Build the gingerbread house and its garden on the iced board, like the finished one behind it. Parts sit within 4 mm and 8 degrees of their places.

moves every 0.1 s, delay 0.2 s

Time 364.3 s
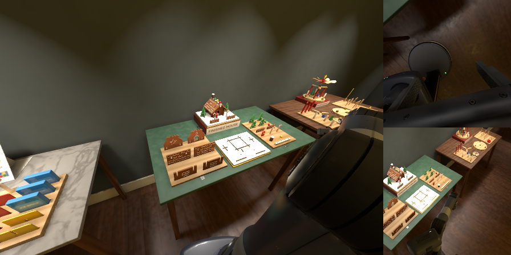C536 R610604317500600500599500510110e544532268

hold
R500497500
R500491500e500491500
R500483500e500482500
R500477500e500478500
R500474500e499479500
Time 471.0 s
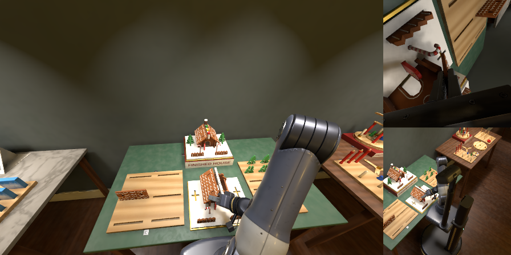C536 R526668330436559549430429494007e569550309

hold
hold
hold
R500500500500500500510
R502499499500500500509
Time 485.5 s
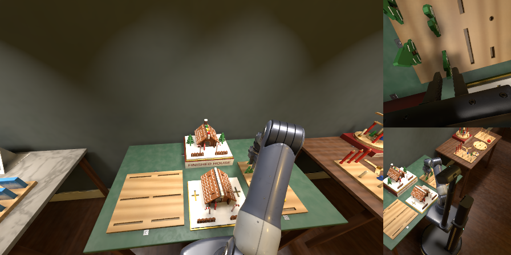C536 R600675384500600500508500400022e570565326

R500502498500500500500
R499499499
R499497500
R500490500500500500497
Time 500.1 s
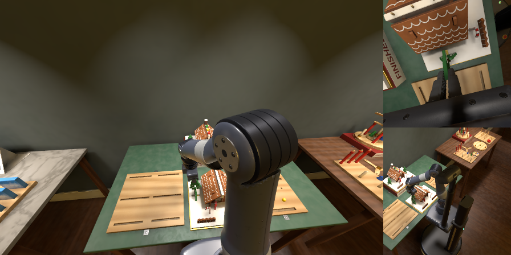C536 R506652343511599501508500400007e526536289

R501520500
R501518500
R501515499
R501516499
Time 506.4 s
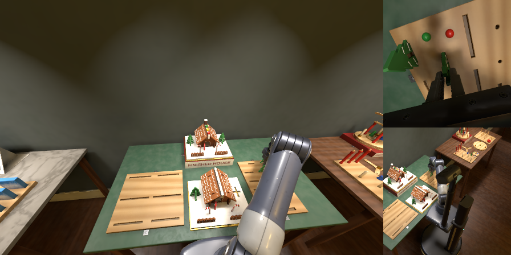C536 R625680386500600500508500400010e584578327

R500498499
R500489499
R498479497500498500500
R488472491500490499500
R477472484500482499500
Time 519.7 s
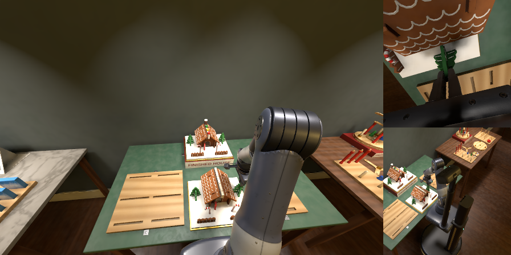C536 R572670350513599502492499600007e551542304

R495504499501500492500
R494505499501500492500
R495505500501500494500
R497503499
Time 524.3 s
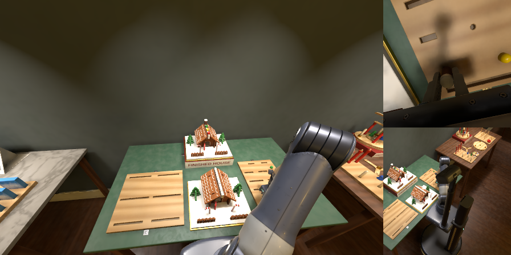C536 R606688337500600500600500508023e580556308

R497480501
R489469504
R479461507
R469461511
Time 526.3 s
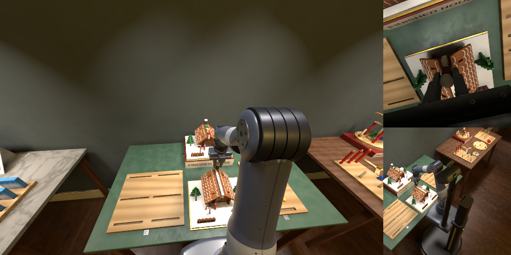C536 R538649363500600500600500508023e538538298

hold
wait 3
R501503499
R500506498
R500507498
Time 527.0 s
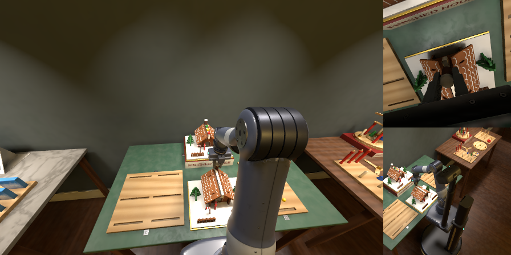C536 R538650363500600500600500508023e538539298

R500506499
R501505499
R501503499
R500501500
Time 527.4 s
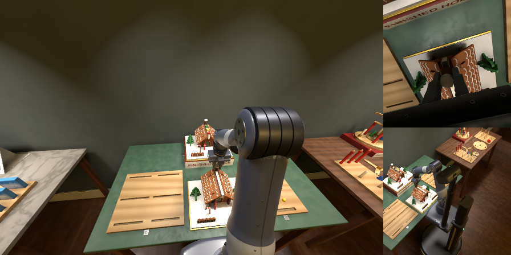C536 R538653363500600500600500508023e538539300

R500500500
hold
hold
R500500499500500500513
R500498500
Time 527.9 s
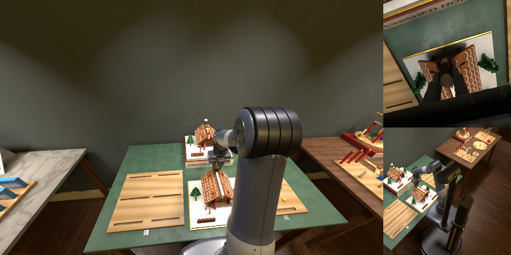C536 R538654363500600500600500508023e538540300

R500489500
R501478500
R503469500
R509466501
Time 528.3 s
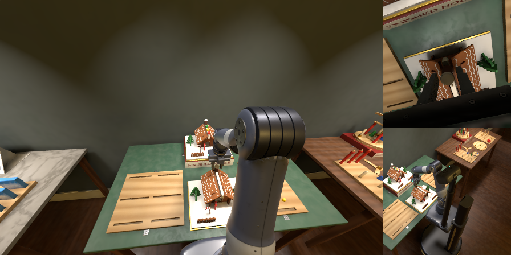C536 R537651363500600500600500508036e538539299

R527478507501500500500
R546495513502500500500
R555508515
R555513515502500500496
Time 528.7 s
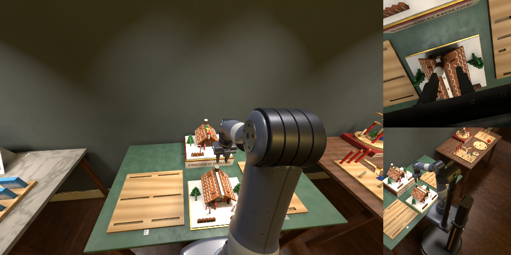C536 R546640365500600502600500508036e540537293

R556516515503500500500
R556517515
R556518515502500500500
R555517515503500500500
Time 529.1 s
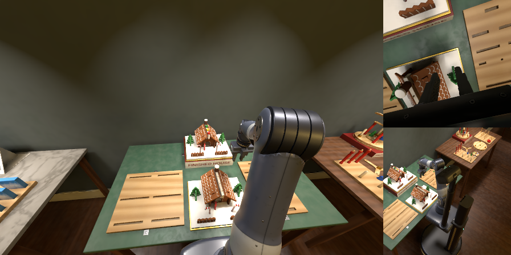C536 R570646372499600504600500508032e549541301

R556517515
R554518515502500499500
R555518515503501499500
R554517514503501500500
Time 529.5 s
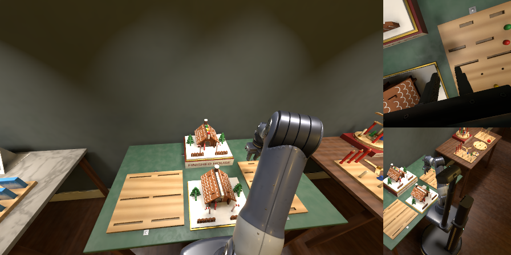C536 R594653379499600507600501508032e561549311

R554518514502500500500
R554519515502500500500
R552521515503500499500
R551523514503500499500
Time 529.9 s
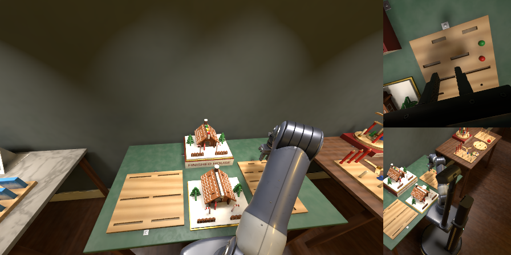C536 R618661386498599510600501508032e576562319

R544526512
R535527509502500500500
R521524506
R509519503
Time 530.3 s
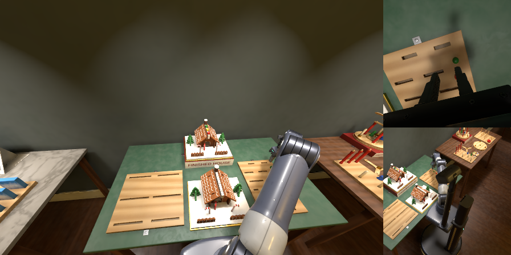C536 R639672392498599513600501508032e589580325

R501510501
hold
R499499499
hold
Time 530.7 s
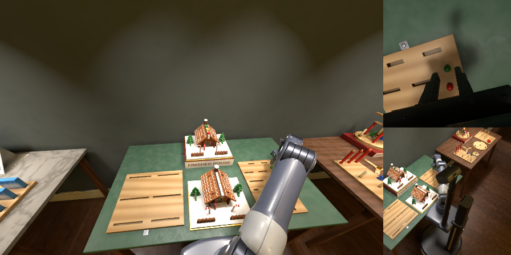C536 R644679394498599514600501508032e594590327

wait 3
R499498498
hold
R499499499
hold
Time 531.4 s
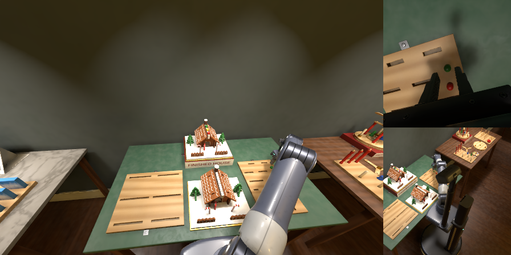C536 R644679394498599514600500508032e594589327

hold
R499506499
R499513499
R499518499
R499518499
R499517499
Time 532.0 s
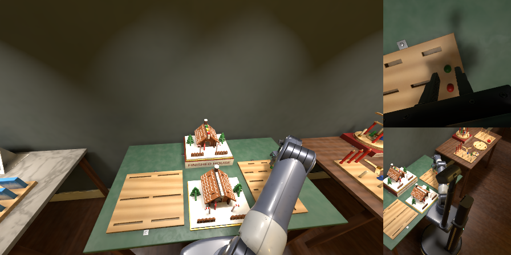C536 R643682394498599514600501508032e594591327

R499512499
R499506499
R499502499500500500482
hold
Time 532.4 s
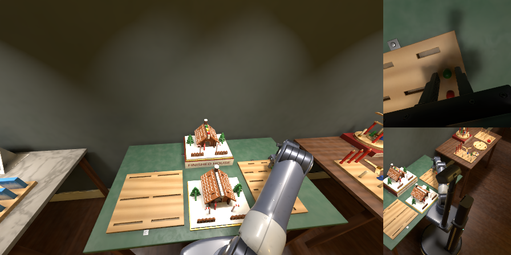C536 R643689394498599514600500508032e595595328

hold
hold
R499497499
R498488499
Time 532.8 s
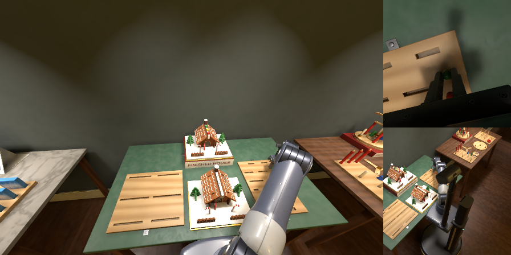C536 R643690394498599514600501508017e595595328

R495477498
R485466494
R473459489
R462459485
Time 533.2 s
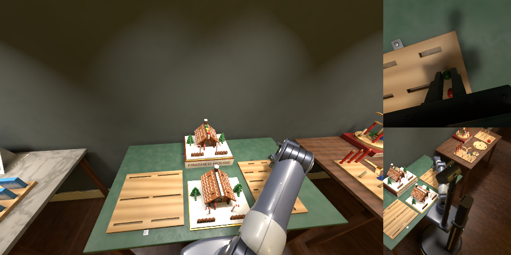C536 R642685393498599514600500508017e594591327

R455463482
R451466481
R450468481
R450470480
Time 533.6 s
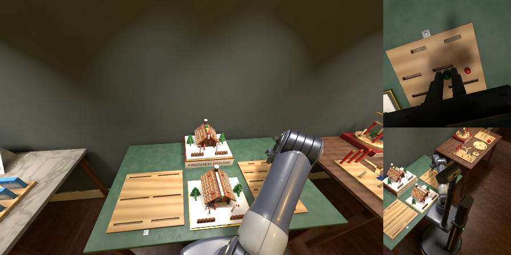C536 R627669387499599515600500508017e583569321

R450472480
R448473480
R447474480
R447476480
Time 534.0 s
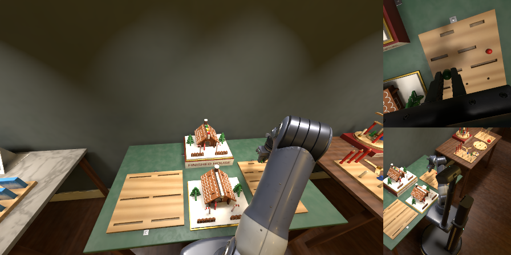C536 R605656379499599515600500508017e569552311

R447477480
R446478480
R445480479
R445483479
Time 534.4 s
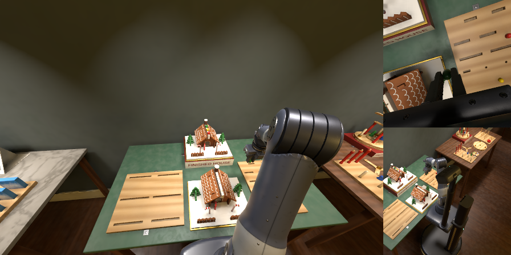C536 R582645370499599515600500508017e554540298

R444485479
R444493479
R446504480
R459521485
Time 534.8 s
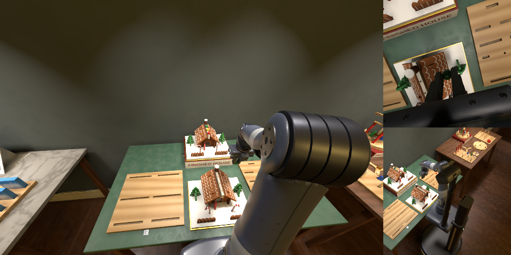C536 R558638360499599515600500508017e543534284

R472535490
R486533496
R496523499
R500512500
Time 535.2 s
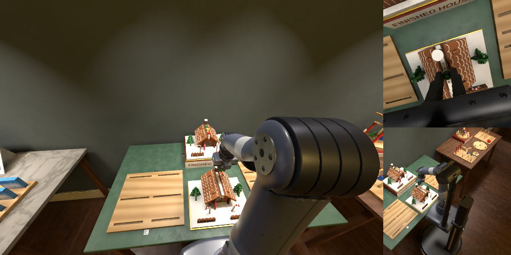C536 R540646353499599514600500508017e539534282

R500504500
hold
hold
hold
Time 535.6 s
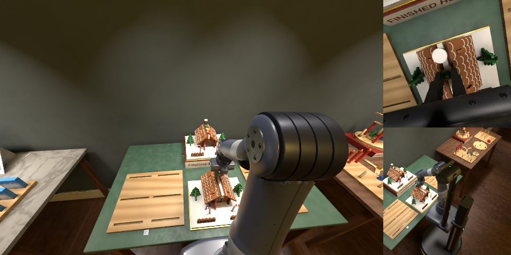C536 R538653353498599514600501508017e538535286

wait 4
R502500500
hold
R501500500
hold
hold
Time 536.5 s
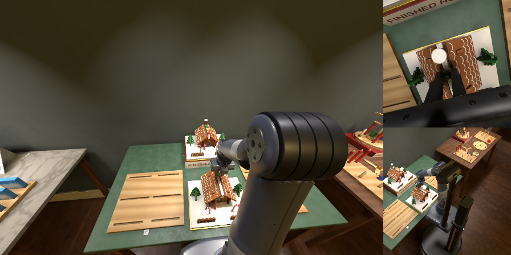C536 R539653353498599514600501508017e539535287

R500503499
R500507499
R500507499
R500506500
R500505499
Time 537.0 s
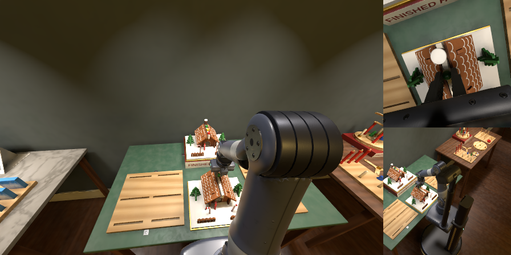C536 R539655353498599514600501508017e539535288

R500504499
hold
hold
hold
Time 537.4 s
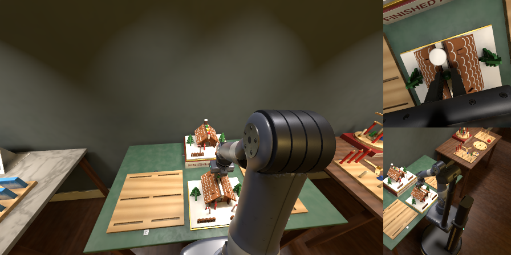C536 R538657353498599514600501508017e539536290

R501500500500500500513
R501498500
R500488500
R502478499
R512473497
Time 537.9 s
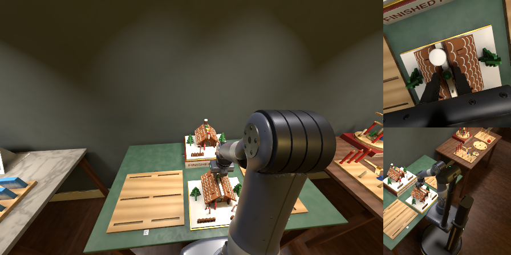C536 R538656353498599514600501508030e539536289

R525475496499500500500
R542488493498500500500
R555504491497500500500
R562513491497500499500
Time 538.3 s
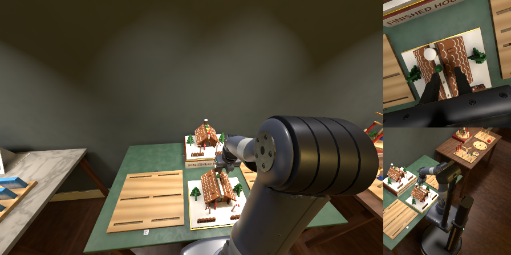C536 R546645352498599513600501508030e540533281

R562517490497500499500
R561519490
R560519491498500499500
R560519490497500499500
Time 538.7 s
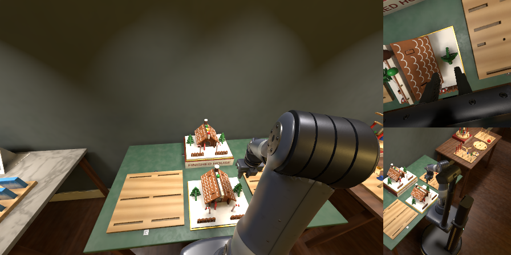C536 R572651348498600509600501508030e547535286

R561519490497500499500
R561519490497500499500
R560520490497500498500
R558522490
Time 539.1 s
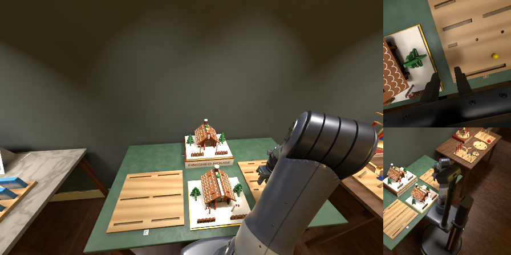C536 R598659344498600506600501508030e561540294

R557525491498500499500
R551528492497500499500
R543530493
R527528495499500499500
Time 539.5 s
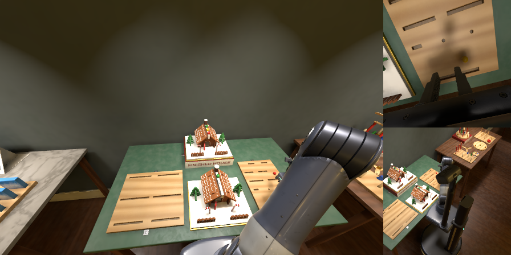C536 R623669340499600502600501508030e578549299

R512522498
R503511500
R500503500
hold
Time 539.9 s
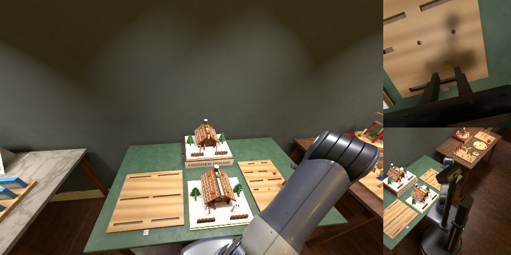C536 R634679339499600500600501508030e589559303

hold
hold
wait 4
R499506499
R498514499
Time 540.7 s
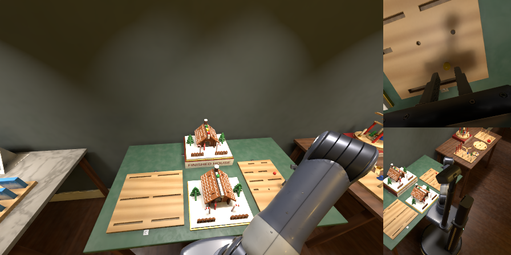C536 R634680339500600500600500508030e589560304

R498519499
R499519500
R499517500
R499513500
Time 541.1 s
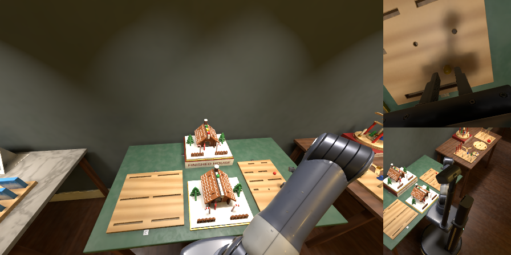C536 R633686339500600500600500508030e591562305

R499507499
R500501499500500500484
hold
hold
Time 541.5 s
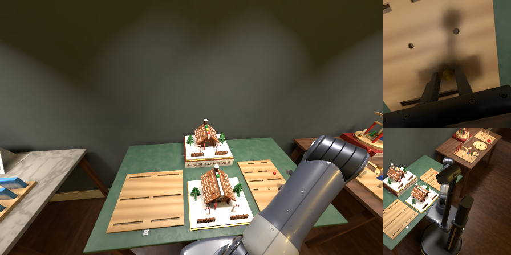C536 R633691339500600500600500508030e594566307

hold
R499498500
R497489500
R493479500500500499497
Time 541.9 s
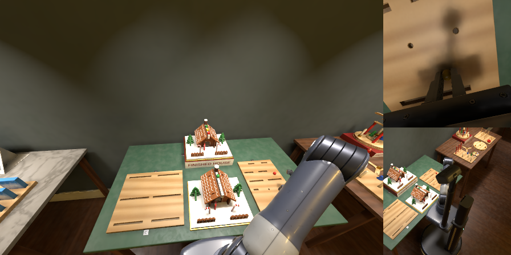C536 R633691339500600500600500508017e594566307

R481471501
R467467501
R457467502
R450470503
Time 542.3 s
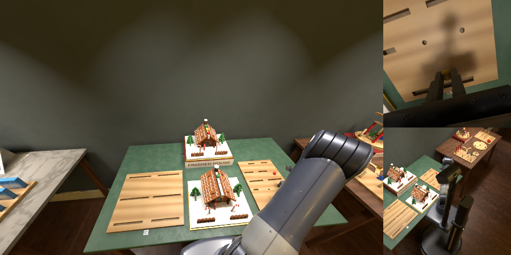C536 R627681339501600500600499508017e588560305

R446474503500500501500
R445476503
R445477503
R444478503
